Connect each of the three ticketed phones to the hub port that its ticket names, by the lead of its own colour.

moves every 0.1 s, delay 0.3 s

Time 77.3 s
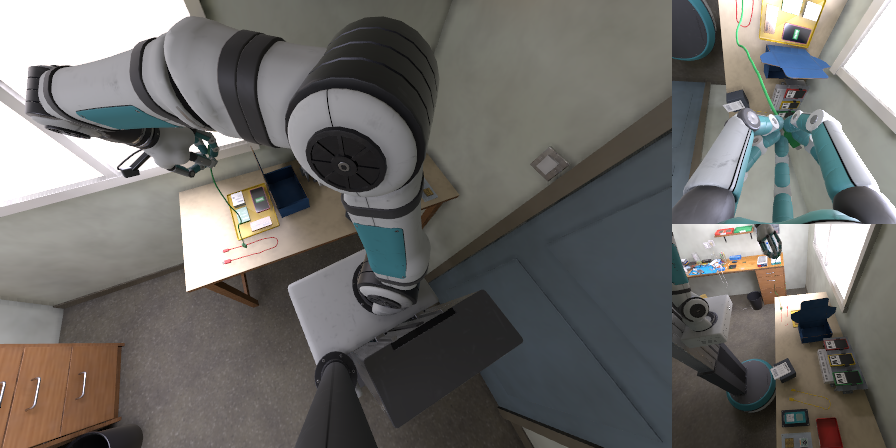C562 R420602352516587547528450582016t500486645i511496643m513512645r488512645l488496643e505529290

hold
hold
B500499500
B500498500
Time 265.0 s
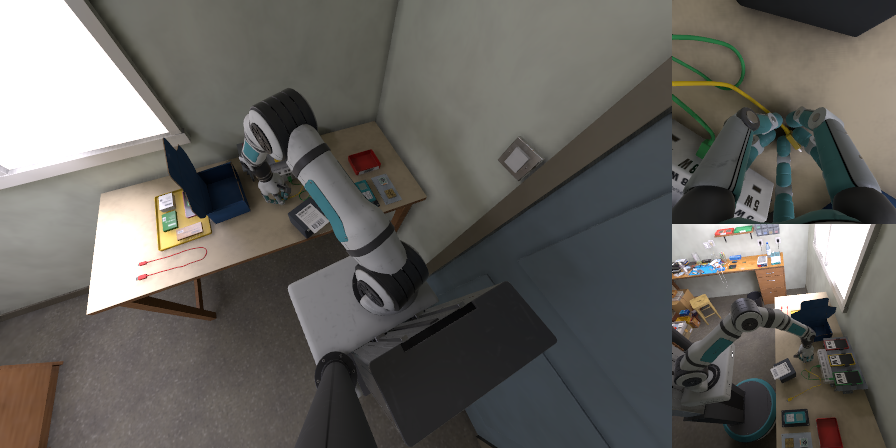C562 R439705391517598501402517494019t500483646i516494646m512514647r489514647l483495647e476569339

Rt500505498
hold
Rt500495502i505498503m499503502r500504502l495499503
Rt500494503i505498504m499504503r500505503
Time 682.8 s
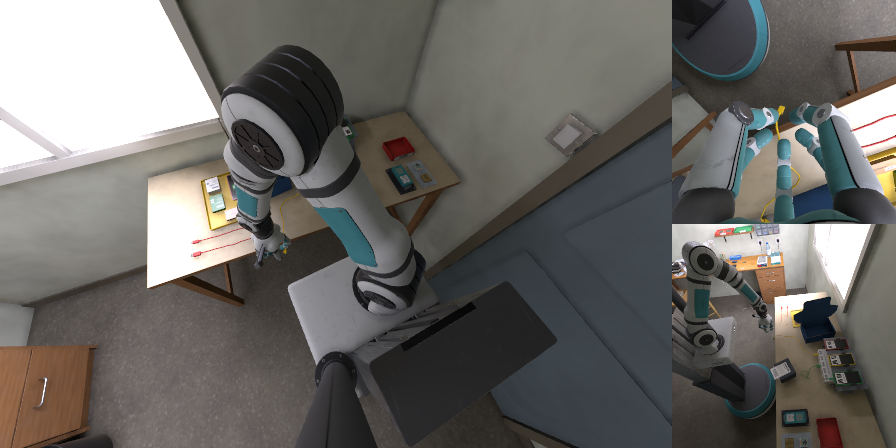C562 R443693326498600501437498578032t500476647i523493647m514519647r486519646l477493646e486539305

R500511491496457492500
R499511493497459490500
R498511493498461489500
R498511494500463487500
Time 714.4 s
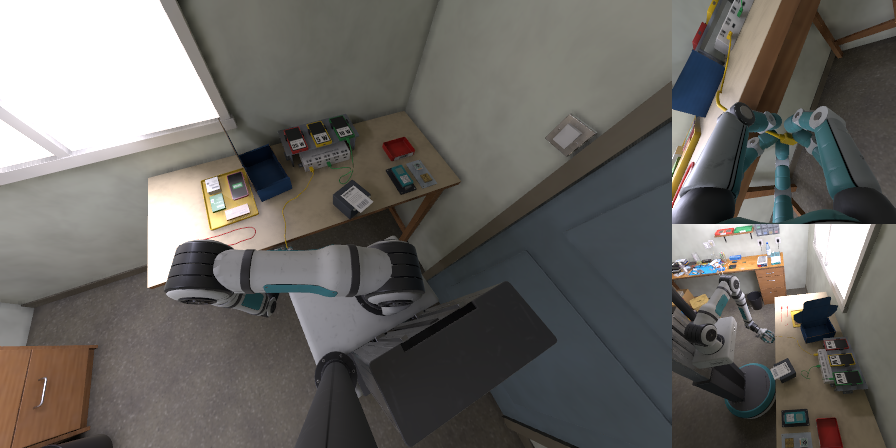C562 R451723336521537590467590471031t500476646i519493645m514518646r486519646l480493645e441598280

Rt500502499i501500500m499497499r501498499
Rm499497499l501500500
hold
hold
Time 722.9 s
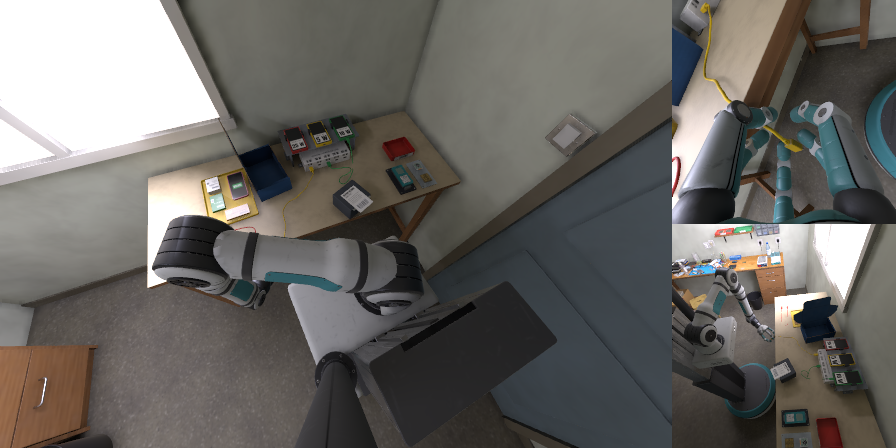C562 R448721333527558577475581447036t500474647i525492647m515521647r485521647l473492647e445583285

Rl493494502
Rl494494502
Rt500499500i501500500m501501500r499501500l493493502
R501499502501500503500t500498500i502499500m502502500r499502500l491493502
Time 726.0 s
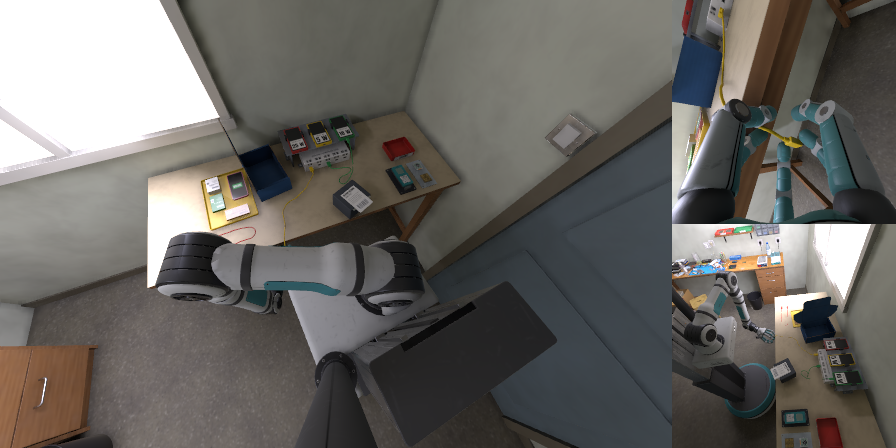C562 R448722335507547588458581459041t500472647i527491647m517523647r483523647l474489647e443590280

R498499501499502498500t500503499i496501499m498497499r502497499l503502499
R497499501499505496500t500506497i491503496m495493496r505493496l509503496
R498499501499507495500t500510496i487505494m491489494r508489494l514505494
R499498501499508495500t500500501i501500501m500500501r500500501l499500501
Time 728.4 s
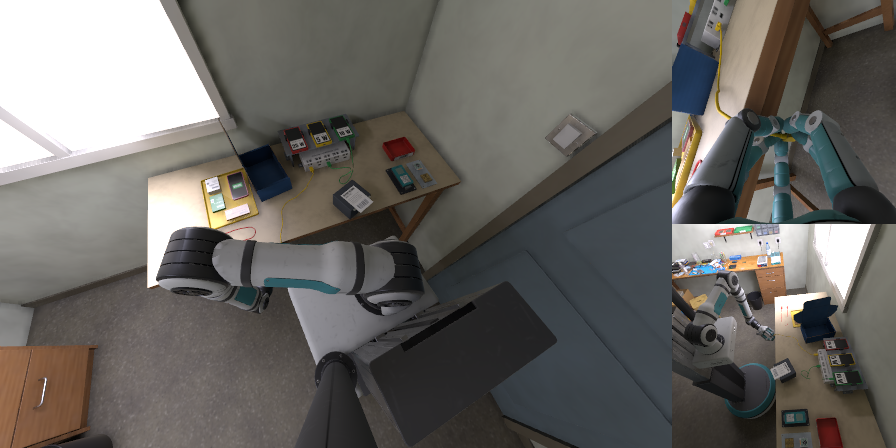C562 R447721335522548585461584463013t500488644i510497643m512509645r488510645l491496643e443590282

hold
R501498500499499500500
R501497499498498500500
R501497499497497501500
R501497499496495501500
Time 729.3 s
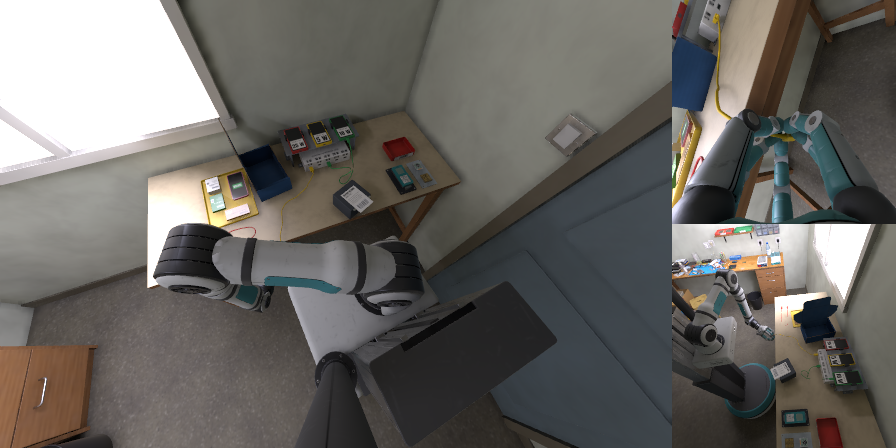C562 R446720334516552584463582456012t500489643i510496643m512509645r488510645l491496643e444585282

R502490499490489501500
R502488499489490502500
R503486500488493502500
R503484501488498503500
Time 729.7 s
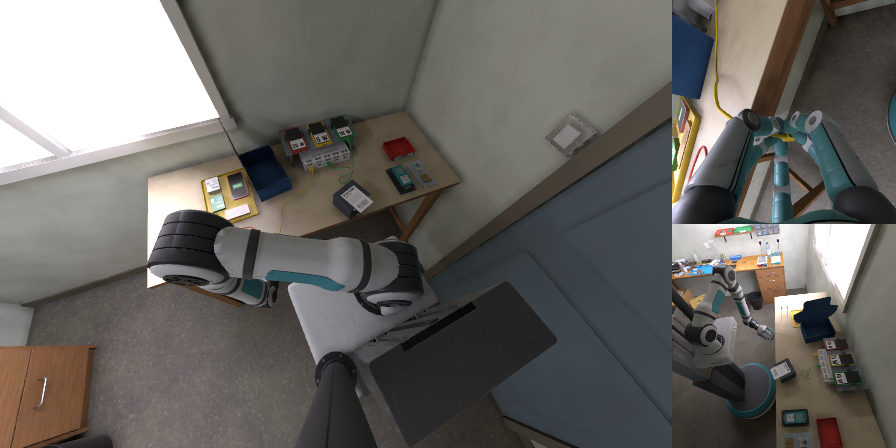C562 R446718334504562578468575442012t500489643i510496643m512509645r488510645l491496643e448575285

R503481503489503503500
R503480504489509503500
R504478506489514504500
R504478508489517504500
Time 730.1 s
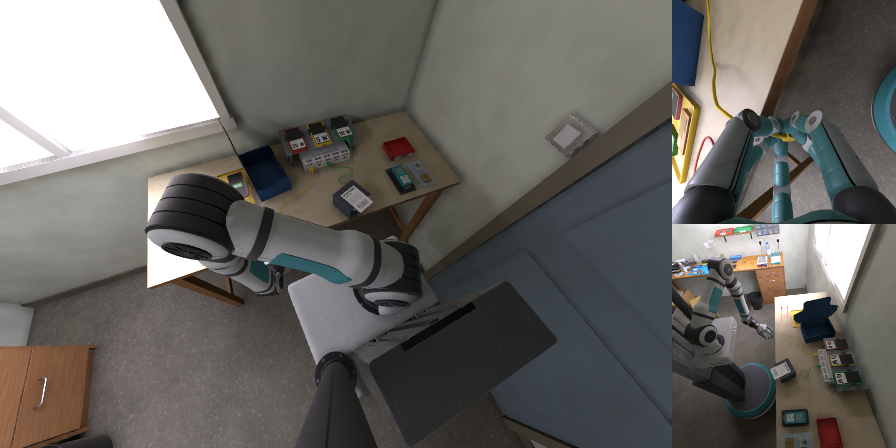C562 R447712333496575566471563428012t500489643i510496643m512509645r488510645l491496643e457562292

R506478509489520504500
R506478510489521505500
R507479511489521506500
R509481513489521506500
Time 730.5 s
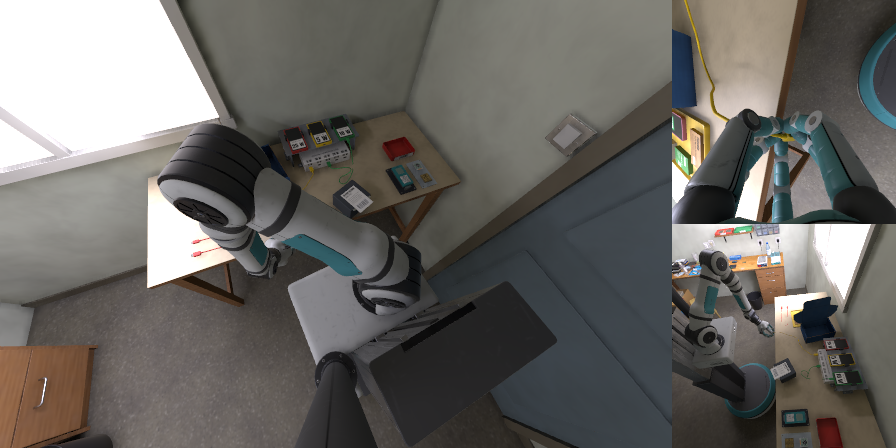C562 R448703336504584553452549427012t500489643i510496643m512509645r488510645l491496643e469549298

R510482515489521507500
R511483517490520507500
R513485518491520508500
R514486520492520508500
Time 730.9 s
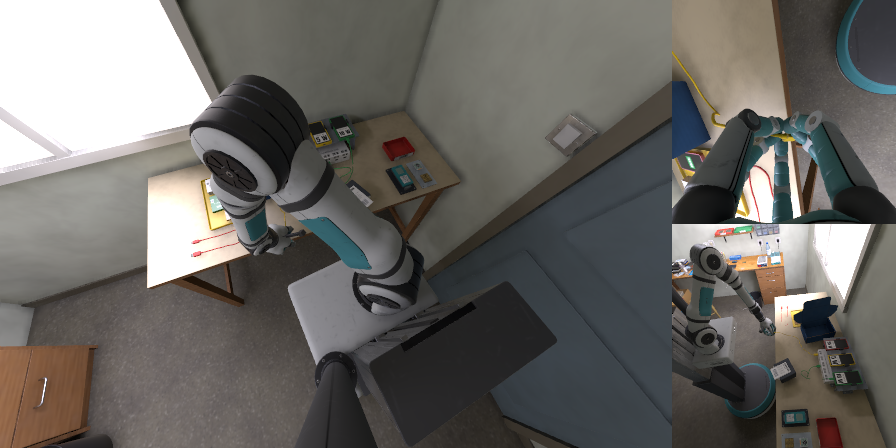C562 R451695341511593536427532440012t500489643i510496643m512509645r488510645l491496643e482541304

R516487522493521508500
R516488524494522507500
R517489526496522506500
R516490527498522506500
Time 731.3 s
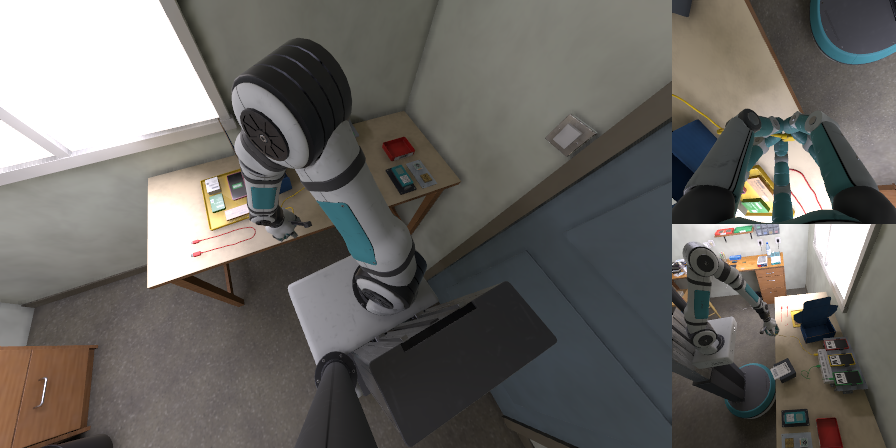C562 R456689347508597523411517458012t500489643i510496643m512509645r488510645l491496643e490538308

R516491528500523505500
R516492528501522504500
R516493527501521504500
R515493525501519504500
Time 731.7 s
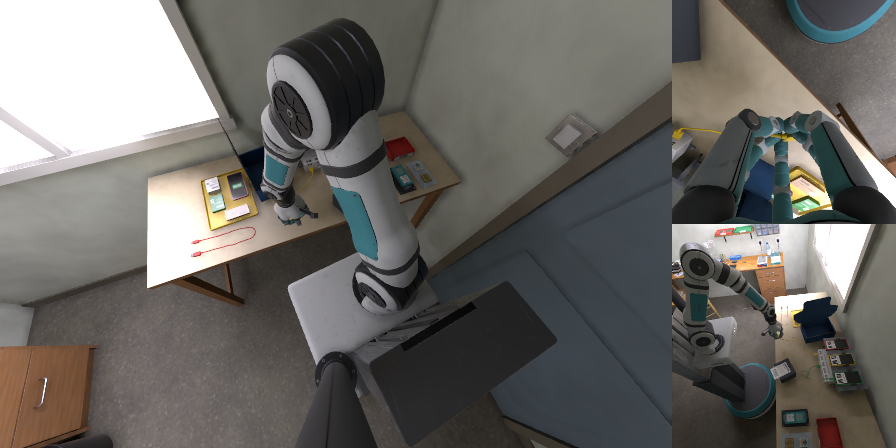C562 R463685360503599514400504493012t500489643i510496643m512509645r488510645l491496643e499536313

R513494522500517503500
R511495519500514502500
R510496516501512502500
R509497513501510502500
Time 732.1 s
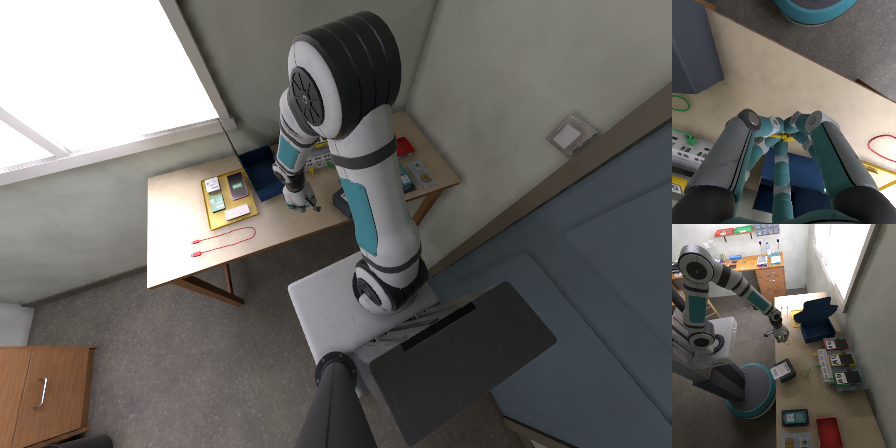C562 R469682371502599514403499523012t500489643i510496643m512509645r488510645l491496643e503536317

R507497510501508502500
R506497508500506501500
R505498506500504501500
R503498504500503501500
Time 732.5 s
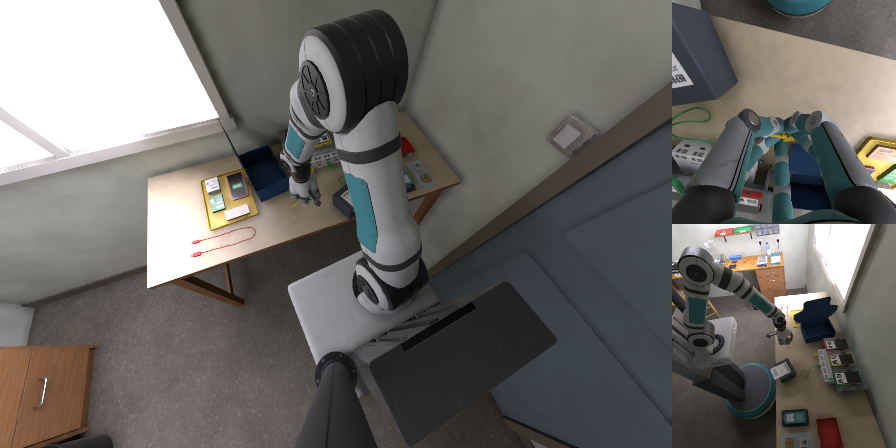C562 R472681377501599514408496538012t500489643i510496643m512509645r488510645l491496643e504536318

R502499502
hold
hold
hold
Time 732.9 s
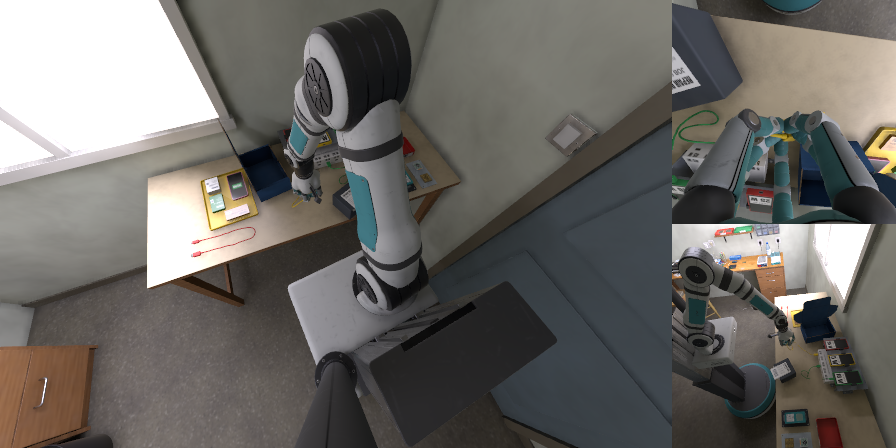C562 R473680380501599514411494545012t500489643i510496643m512509645r488510645l491496643e505536319

hold
R501499501 B499500500
R501499503 B497501500
R501499504 B495502500
R501498505 B494503500
R500498507 B493503500
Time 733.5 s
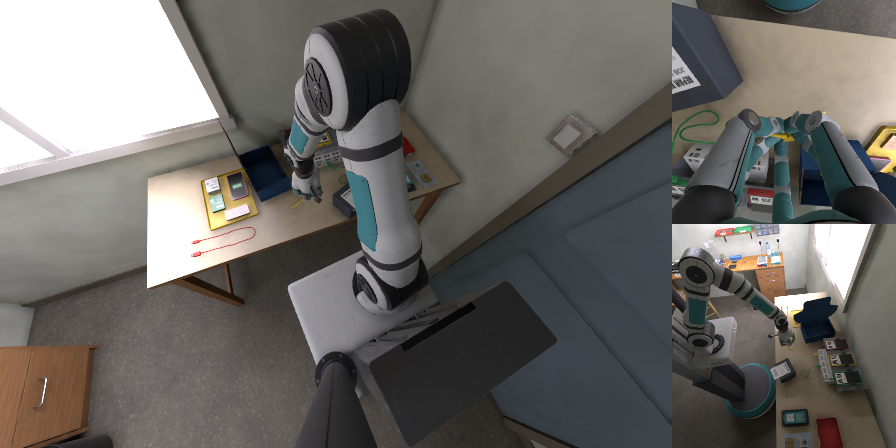C562 R473680381501599514411494545012t500489643i510496643m512509645r488510645l491496643e505537319

R500499508 B492503500
R501500510 B491503500
R501500511 B490504500
R501499512 B488505500
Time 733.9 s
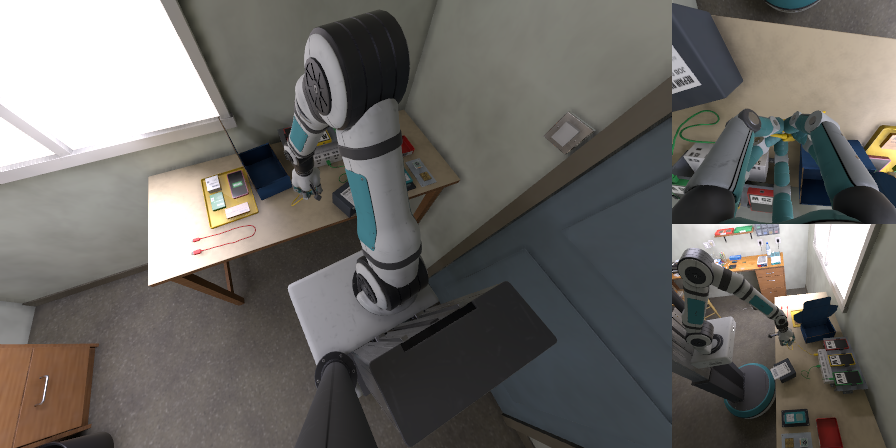C562 R473680384501599514411494545012t500489643i510496643m512509645r488510645l491496643e505538321

R500498513 B487505500
R500499513 B487505499
R500499514 B486505499
R500500515 B485506500
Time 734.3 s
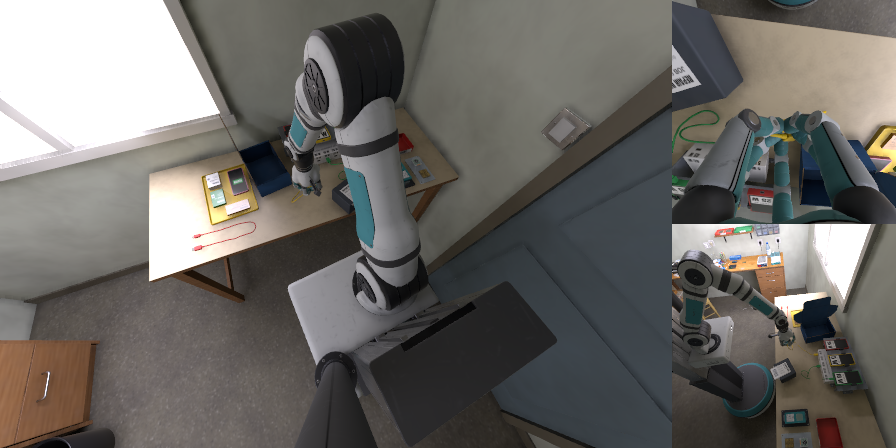C562 R473680389501599514411494545012t500489643i510496643m512509645r488510645l491496643e505539323

R500499515 B485506500
R500499516 B485506500
R500499517 B485506500
R500499516 B484506500
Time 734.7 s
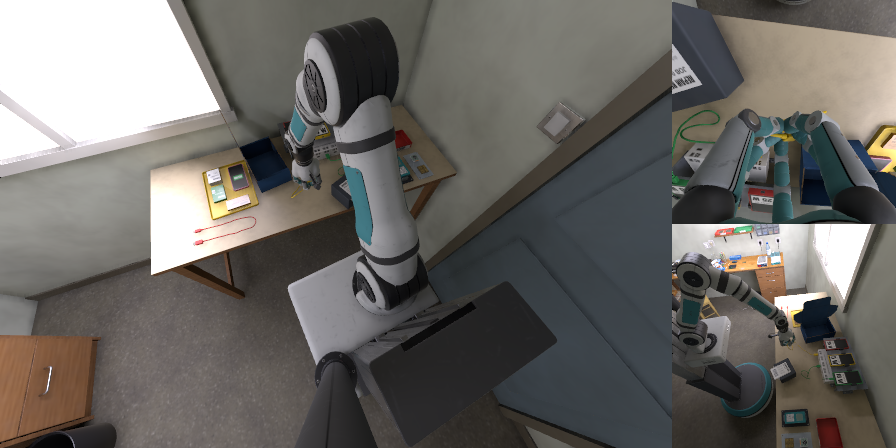C562 R472680395501599514411494545012t500489643i510496643m512509645r488510645l491496643e504542327

R500499516 B484506500
R500499516 B484506500
R500499515 B485506500
R500499515 B486506500
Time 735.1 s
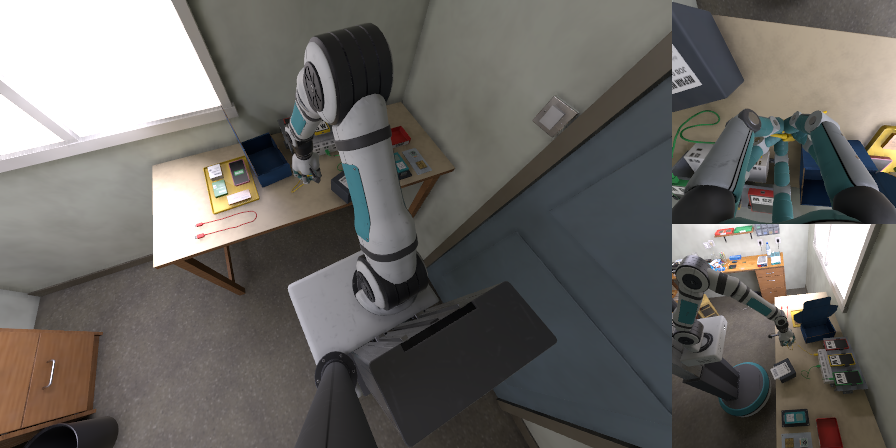C562 R472680402501599514411495545012t500489643i510496643m512509645r488510645l491496643e503544330

R500499515 B486506500
R500499514 B487505499
R500499512 B487505499
R501499512 B488505500
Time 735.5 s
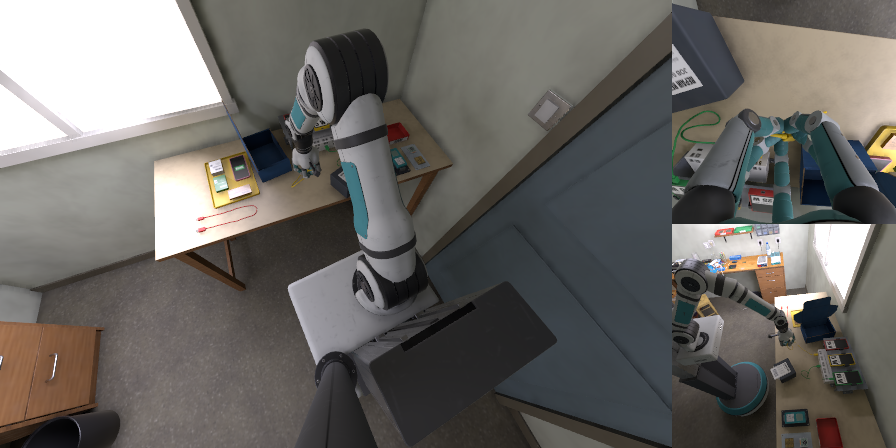C562 R472680409501599514411494545012t500489643i510496643m512509645r488510645l491496643e503547334

R501499511 B489504500
R500499509 B491503500
R500500508 B492503500
R501499507 B493503500
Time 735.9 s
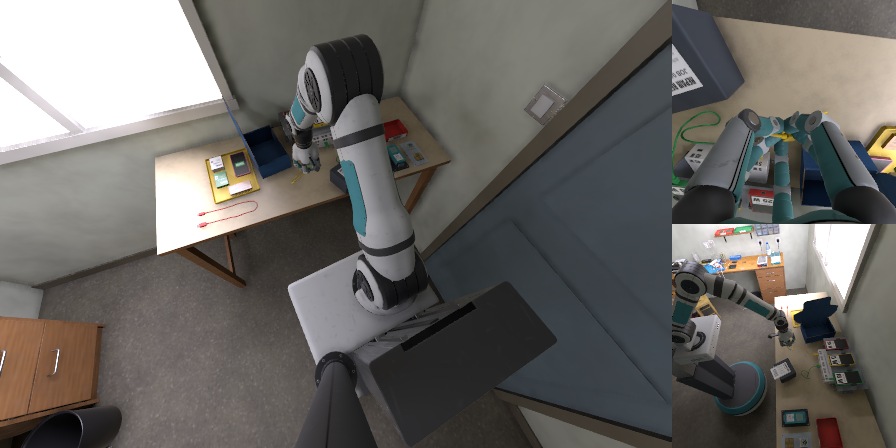C562 R471680415501599514411494545012t500489643i510496643m512509645r488510645l491496643e503550337

R501499505 B494502500
R500499504 B496502500
R501499503 B497501500
hold
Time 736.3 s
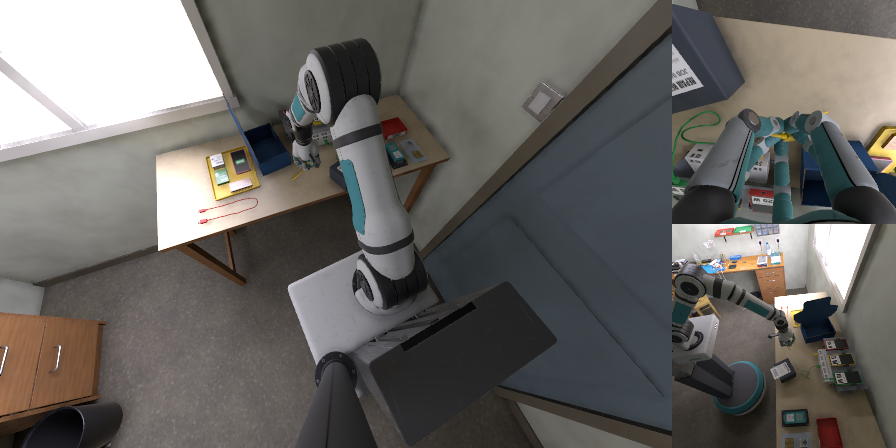C562 R471680418501599514411494545012t500489643i510496643m512509645r488510645l491496643e502551339

hold
hold
hold
R502499502501501501500
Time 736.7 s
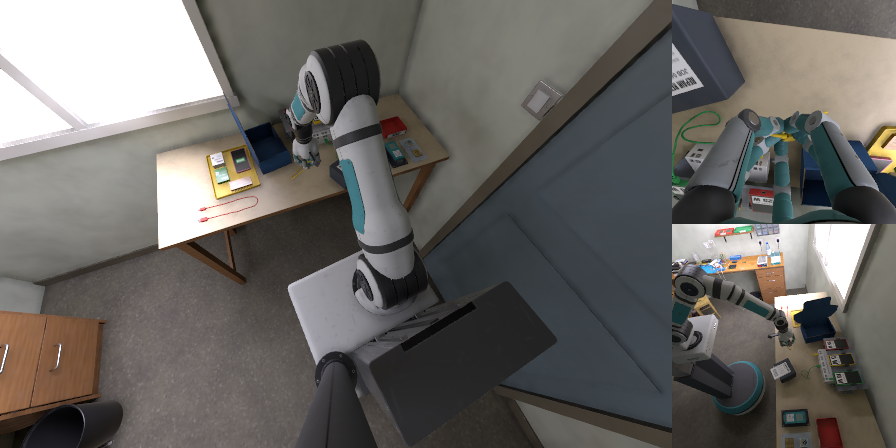C562 R471680420501599514411494545012t500489643i510496643m512509645r488510645l491496643e502552340

R503498505501503502500
R504498508501505503500
R505497511502507503500
R507497515503510505500
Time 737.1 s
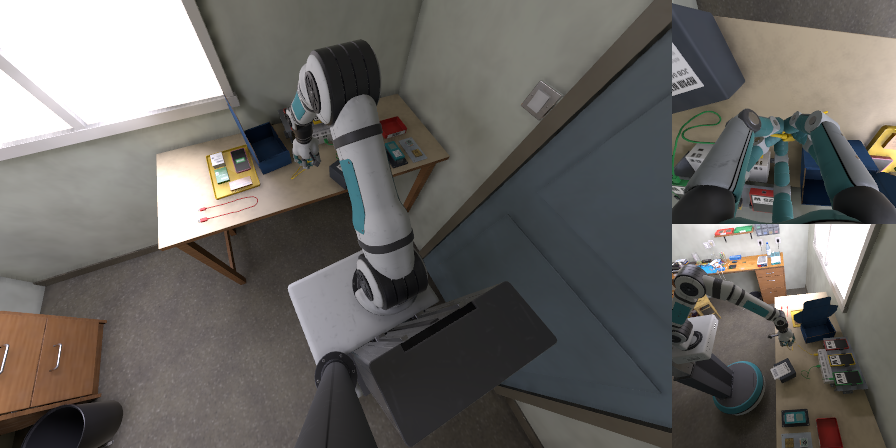C562 R471680420500599515411493546012t500489643i510496643m512509645r488510645l491496643e503552340

R508496519504512506500
R509497524505514508500
R510497527505516509500
R511497530505518509500
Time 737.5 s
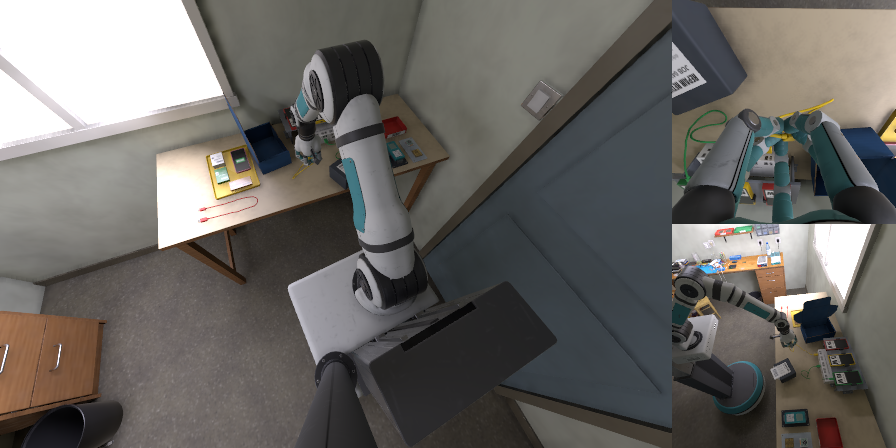C562 R473679426496598518418486556012t500489643i510496643m512509645r488510645l491496643e505552342

R512498532506518509500
R511500533507517509500
R511502534508516508500
R510503534508515507500
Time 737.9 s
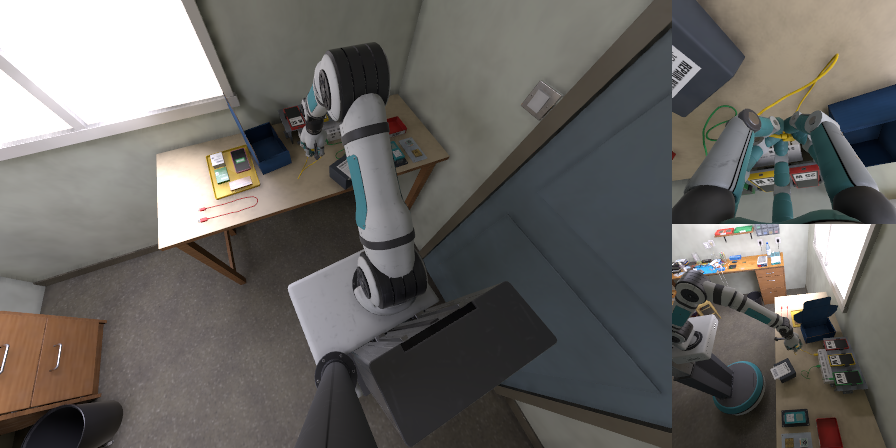C562 R477678439489596527437473573012t500489643i510496643m512509645r488510645l491496643e508555346

R510504534508514506500
R510505533508512505500
R509506532508511504500
R508507530507510504500
